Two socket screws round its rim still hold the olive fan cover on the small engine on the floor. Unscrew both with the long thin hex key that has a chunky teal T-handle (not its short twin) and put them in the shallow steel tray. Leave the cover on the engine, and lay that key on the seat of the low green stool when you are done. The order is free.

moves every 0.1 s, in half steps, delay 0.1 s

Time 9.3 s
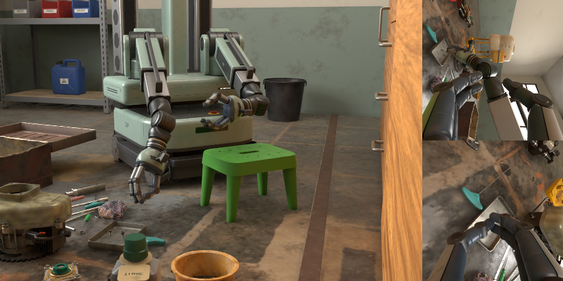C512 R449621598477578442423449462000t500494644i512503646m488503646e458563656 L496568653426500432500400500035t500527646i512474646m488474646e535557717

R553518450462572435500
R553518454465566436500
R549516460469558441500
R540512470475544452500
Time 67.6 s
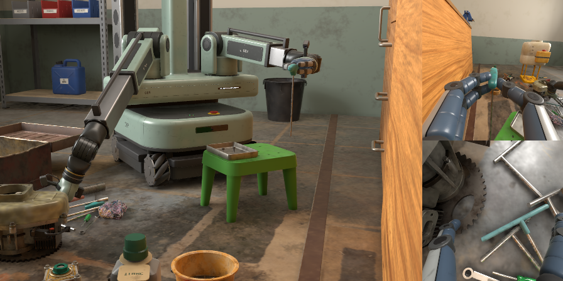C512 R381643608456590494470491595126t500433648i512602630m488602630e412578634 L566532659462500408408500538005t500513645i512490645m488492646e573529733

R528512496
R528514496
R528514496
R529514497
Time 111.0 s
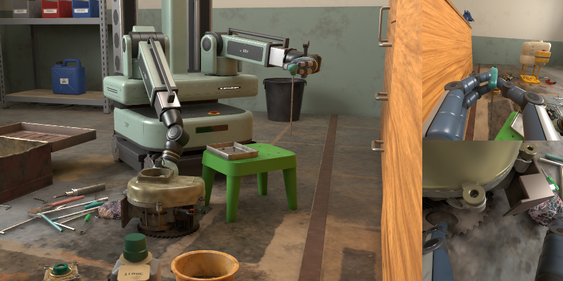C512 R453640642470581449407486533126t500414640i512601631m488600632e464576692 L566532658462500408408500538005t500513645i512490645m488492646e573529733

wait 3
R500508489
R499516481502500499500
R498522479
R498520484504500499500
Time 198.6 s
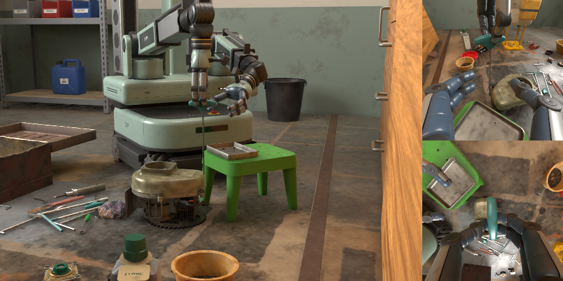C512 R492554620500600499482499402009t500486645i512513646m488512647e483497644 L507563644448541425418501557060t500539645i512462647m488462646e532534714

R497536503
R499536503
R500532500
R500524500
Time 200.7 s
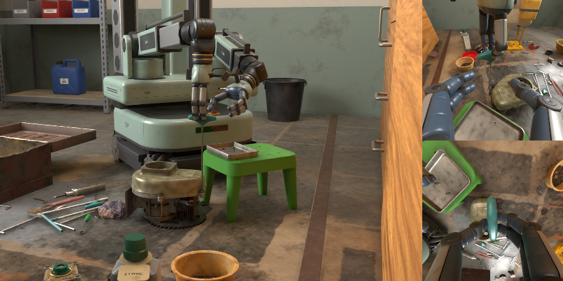C512 R492564621498600497482496402009t500486645i512513646m488512647e483506645 L507563644448541425418501557060t500539645i512462647m488462646e532534714

hold
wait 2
R500500500
R500496500
R498494501
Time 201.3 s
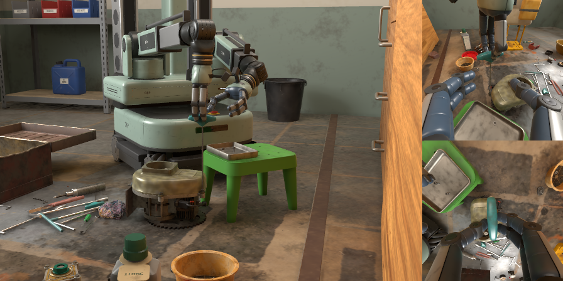C512 R492565621498600497482497402009t500486645i512513646m488512647e483506645 L507563644448541425418501557060t500539645i512462647m488462646e532534714

R498494501
hold
R500496500
hold
hold
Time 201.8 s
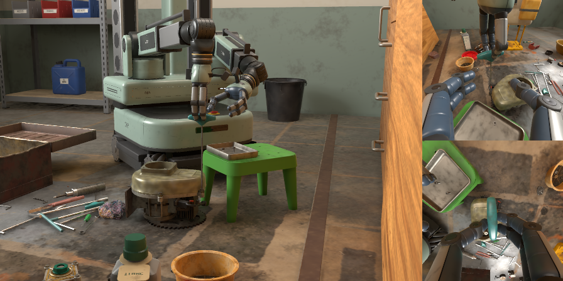C512 R491564621498600497482497402009t500486645i512513646m488512647e483505645 L507563644448541425418501557060t500539645i512462647m488462646e532534714

hold
hold
hold
R500500500
hold
hold
R500500500
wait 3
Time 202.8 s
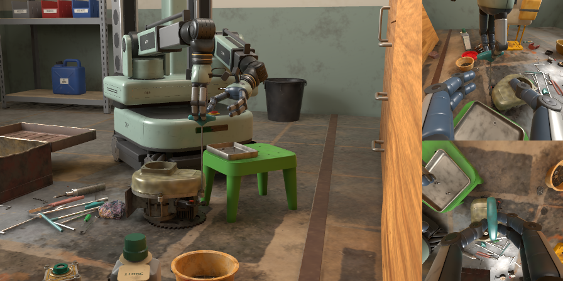C512 R491564620498600497482497402009t500486645i512513646m488512647e483505645 L507563644448541425418501557060t500539645i512462647m488462646e532534714

R500500500
hold
R500502500
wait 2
R500500500t500527485i500476487m500477489
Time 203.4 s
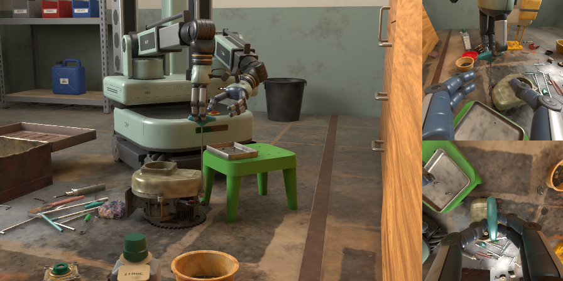C512 R491565620498600497482497402009t500486645i512513646m488512647e483506645 L507563644448541425418501557060t500539645i512462647m488462646e532534714

hold
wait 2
L494504502502498499500t500512500i500488500m500488500
L488508502504498499500t500524500i500476500m500476500
L472518506507496497500
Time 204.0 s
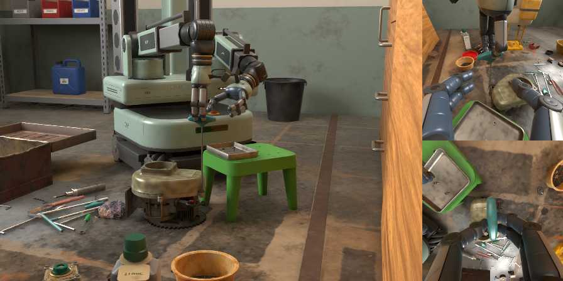C512 R491565620498600497482497402009t500486645i512513646m488512647e483506645 L506564645449541425417500556072t500545646i512456647m488456647e532534714

L461528509509494495500
L442542511514490492500
L427554515517488489500
L418560516519486488500
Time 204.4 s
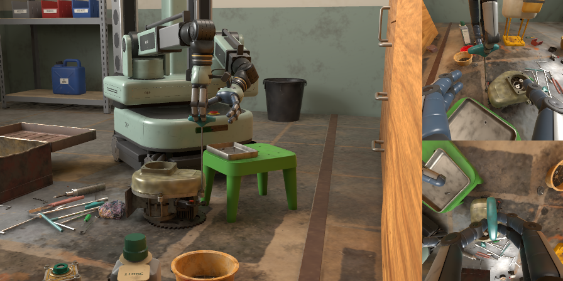C512 R491565620498600497482497402009t500486645i512513646m488512647e483506645 L498571646454548426415500552107t500563646i512438647m488439646e523536716

L414562516521488488500
L413562512522488485500
L412562504524490484500
L412560493527494481500
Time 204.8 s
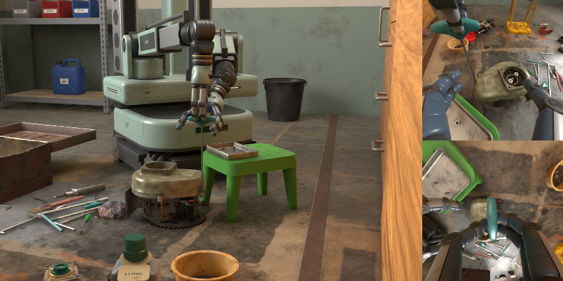C512 R491565620498600497482497402009t500486645i512513646m488512647e483506645 L484582648463561430411500546108t500563646i512438647m488439646e507539716

L413558484530496478500
L414554477532498477500
L416552472533500474500
L423550472534502476500
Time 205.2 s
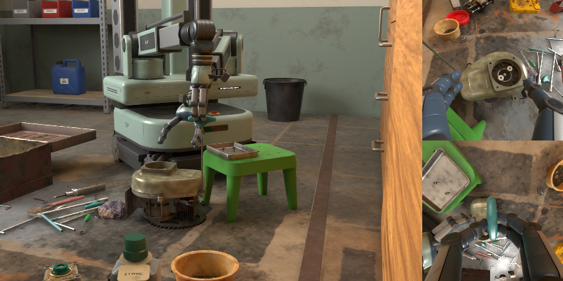C512 R491565620498600497482497402009t500486645i512513646m488512647e483506645 L471591646471574439411503546108t500563646i512438647m488439646e495540709

L431548471534502476500
L446546476534502478500
L461540476537500479500
L476536481538500481500
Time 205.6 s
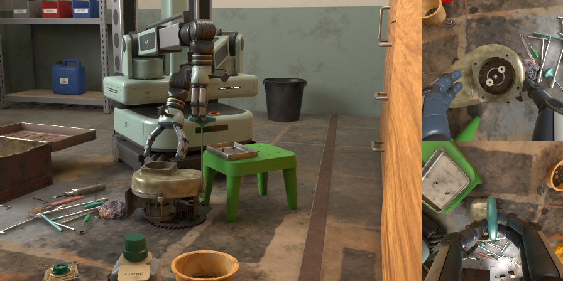C512 R491565620498600497482497402009t500486645i512513646m488512647e483506645 L461599642481588455412505547108t500563646i512438647m488439646e480541694

L485532484538500483500
L491528488534500487500
L495524491528500489500
L498518494521500492500
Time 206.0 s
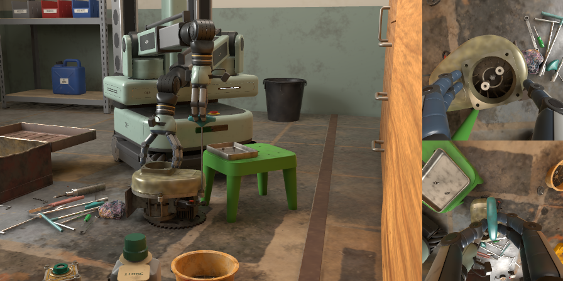C512 R491565620498600497482497402009t500486645i512513646m488512647e483506645 L458605640490596474412503548108t500563646i512438647m488439646e472541680

L499512498515500494500
hold
hold
hold
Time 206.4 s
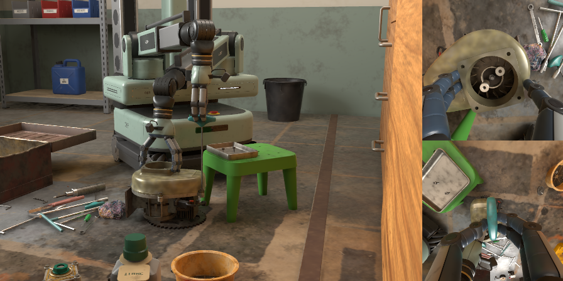C512 R491565620498600497482497402009t500486645i512513646m488512647e483506645 L458607639493598482413502548108t500563646i512438647m488439646e470543674

hold
L500500500t500494500i500505500m500506500
L500502500
L500504500i500505500m500506500
L500504500t500498500i500505500m500506500
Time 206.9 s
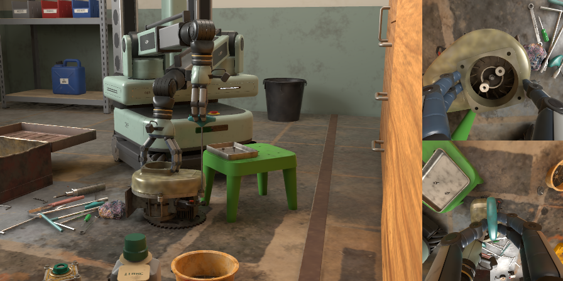C512 R491565620498600497482497402009t500486645i512513646m488512647e483506645 L458608639493598482412502548097t500558645i512443646m488444646e470543674

L500506500i500501500m500506500
Lt500498500m500506500
L498508501t500496500i500499500m500507500
L498510501t500495500m500507501
L498512501m500507501
L500514500t500494500m500503501
L500516500
L500518500
Lt500498501i500502500
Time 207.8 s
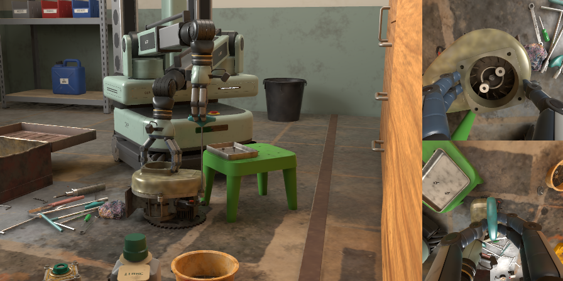C512 R491565621498600497482496402009t500486645i512513646m488512647e483506645 L458608639493598482412503548097t500557644i512442646m488445645e470543674

L500520500t500486501i500511501m500513501
Lt500473500i500521501m500523501
Lt500463497i500528500m500530499
Lt500465497
Lt500466496i500527499m500530499
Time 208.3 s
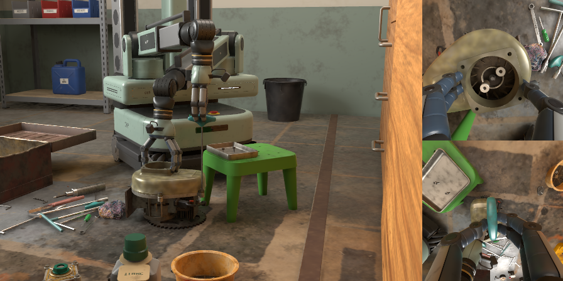C512 R491565621498600497482496402009t500486645i512513646m488512647e483506645 L458608639493598482412502548089t500553645i512446647m488447646e470543673

Lt500465495m500530498
Li500528498m500531498
R502498499500494500500
R502498499500482500500 L500522500500502500500
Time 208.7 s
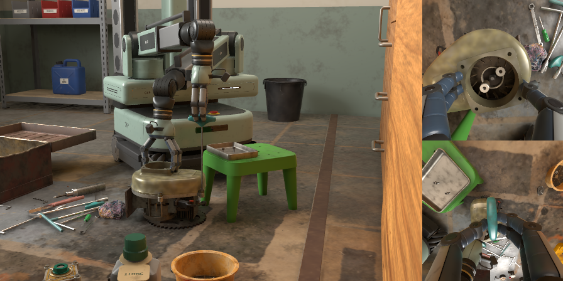C512 R491565621498600497482496402009t500486645i512513646m488512647e483506645 L458608639493598482412502548088t500552645i512446647m488447645e470543673

R500500500500470500500 L500522500500504500500
R500500500500464500500
R499500498500462500500 L500522500500506500500
R499500498500462500500
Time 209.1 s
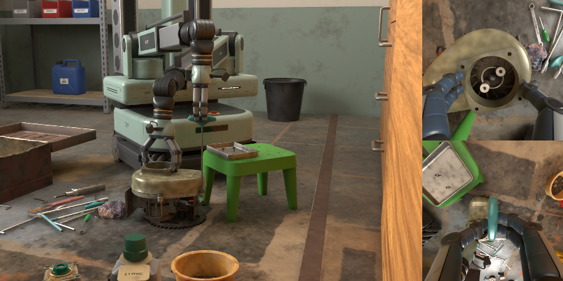C512 R491565621498600496497496400010t500486645i512514646m488512646e483506646 L458608639493598482412502548088t500552645i512446647m488448645e470543673

R499500498500460500500t500527486i500473486m500479490 L500522500500508500500
R500500500500460500500
R502500499500466500500
R502500499500476500500
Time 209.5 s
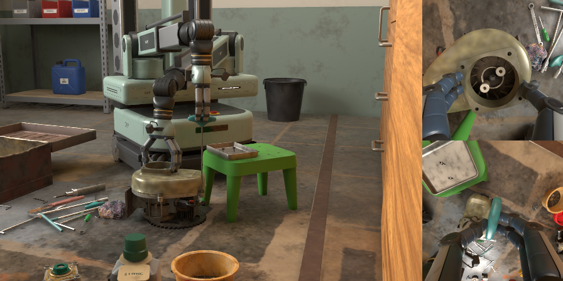C512 R491565620499600496519496402010t500485645i512516647m488510646e482506646 L458608639493598482413502549088t500552645i512447647m488448645e470543673

Ri500470484m500482491
hold
hold
hold
R500500500500484500500 L500522500500508500500
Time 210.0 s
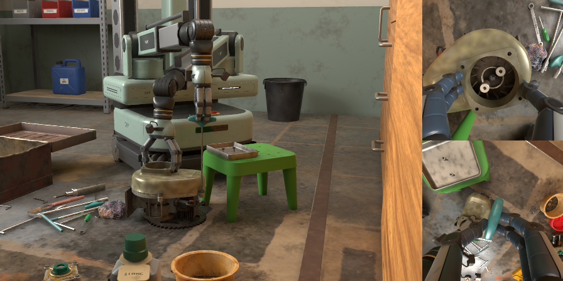C512 R491565620499600496524496403011t500485645i512517647m488510646e482506646 L458608639493598482413502549088t500552645i512447647m488448645e470543673

R500500500500472500500 L500522500500510500500
R500500500500464500500 L500522500500512500500
R499500498500460500500t500528485m500483493 L500522500500512500500
R499500498501458502500 L500522500500512500500
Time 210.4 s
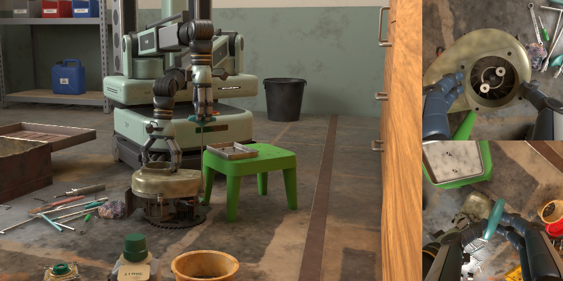C512 R491565620500600496537496407012t500485645i512519647m488509646e482506646 L458608639493598482413502549088t500552645i512447647m488448645e470543673

R501500497501458502500i500469485m500484493 L498522501500512500500
R502500499500468500500
R502502499500478500500
hold
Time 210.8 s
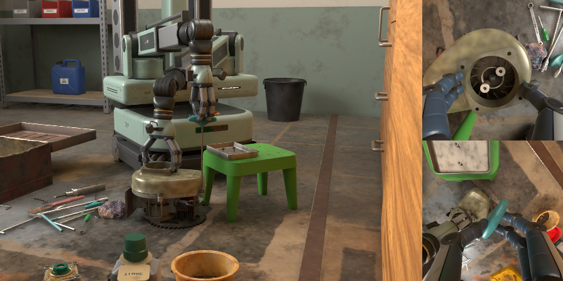C512 R492565620500600496550496413013t500485645i512522648m488509646e482506646 L458608639493598482413502550088t500552645i512447647m488448645e470543673

R500502500
Ri500466484m500486493
hold
R500502500502484499500 L500522500500514500500
R500502500502474499500
R500502500500466500500 L500522500500516500500
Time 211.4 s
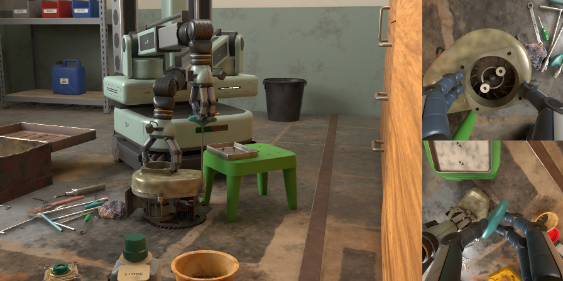C512 R491565620501600496552496415014t500485645i512522648m488509646e482506646 L458608639493598482413502550088t500552645i512447647m488448645e470543673

R500502500501460502500 L498522501500518500500
R500502500501458502500
R500502500501456502500 L498522501500520500500
R498502501500462500500m500487494
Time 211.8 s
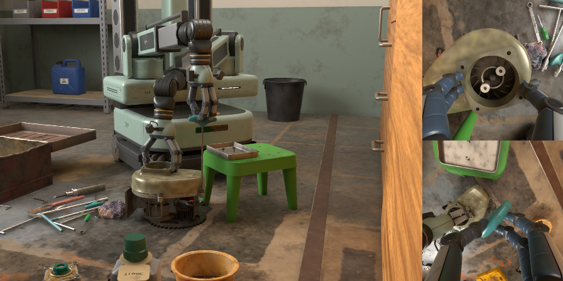C512 R491565620501600496565496424016t500484646i512526648m488508646e482506646 L458608639492598482414502551088t500552645i512446647m488448645e470543673

hold
hold
Rm500488495
hold
hold
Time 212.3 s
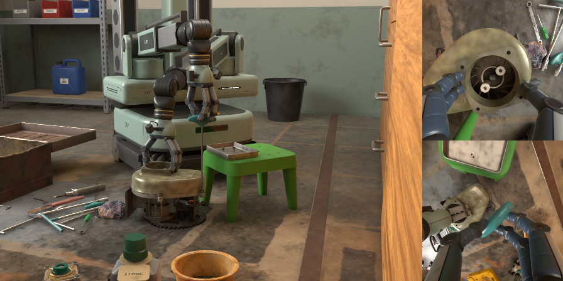C512 R491565620502600495570496429017t500484646i512528648m488509646e481506646 L458608639492598482414502552088t500552645i512446647m488448645e471543673

R500502500503478501500 L498522501500518500500
R501502502503472501500 L498522501500520500500
R499502503501468502500
R497502503500466500500 L497522499500520500500
R496502501500466500500t500529485m500489496 L497522499500522500500
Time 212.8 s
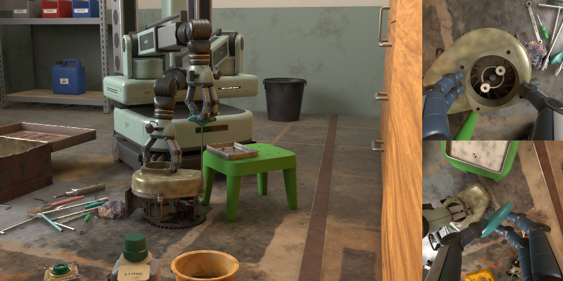C512 R491565621502600496574496433018t500484646i512529648m488508646e481506646 L458608639492598482415502552088t500552645i512446647m488449645e471543673

R496502501501466502500
R498502501501470502500
hold
Rt500530484i500458482m500491496 L497522499
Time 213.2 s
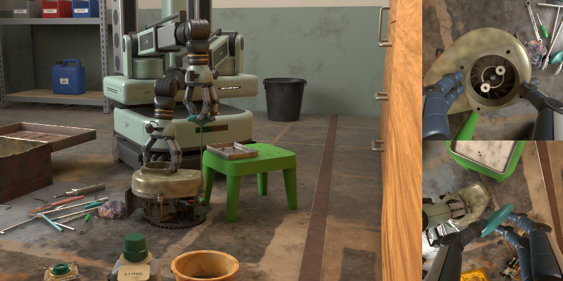C512 R490565621502600496579496438019t500483646i512530649m488508647e480506647 L459608639492598483415502553088t500553645i512446647m488449645e471543673

hold
hold
R497502497
R494502496
R492502497
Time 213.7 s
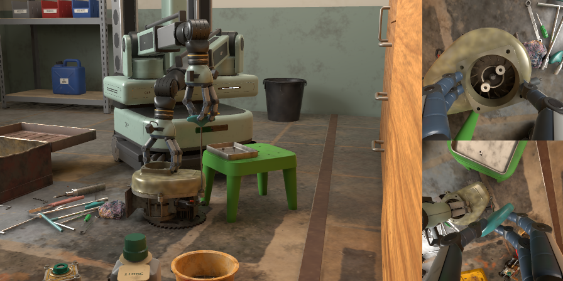C512 R490565621502600496579496439019t500483646i512531649m488508647e480506647 L459608639492598483415502553088t500552645i512446647m488449645e471543673

R490502497
hold
hold
hold
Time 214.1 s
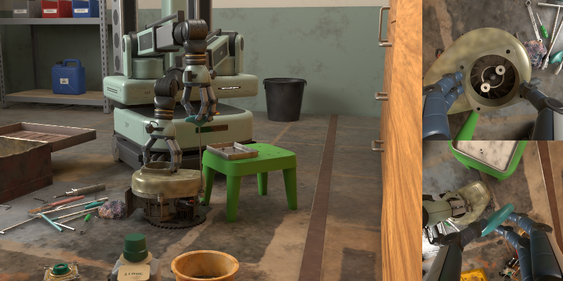C512 R489565620503600496579495439019t500483646i512531649m488508647e478506646 L459608639492598483415502553088t500552645i512446647m488449645e471543673

hold
R499502498501476502500
R499502498501474502500 L497522499500522500500
R499502498501472504500i500457482m500492497
R500502500501472504500
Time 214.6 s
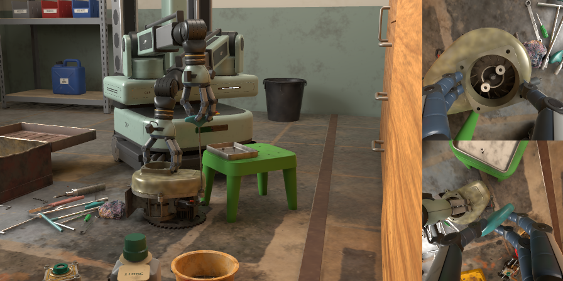C512 R489565620503600496580495441020t500483646i512531649m488508647e478506646 L459608640492598483416502553088t500552645i512446647m488449645e471543673

R502502499501472504500
R502502499501472502500
L497522499500524500500
R500502500501474502500
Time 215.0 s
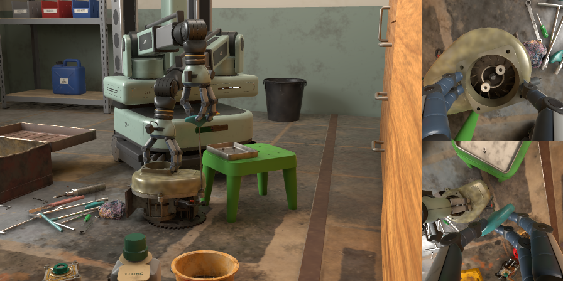C512 R489565620503600496582495444020t500483646i512532649m488509647e478506646 L459608640492598483415502553088t500553645i512446647m488449645e471543673

hold
hold
hold
R502502499501474502500
R502502499501472502500
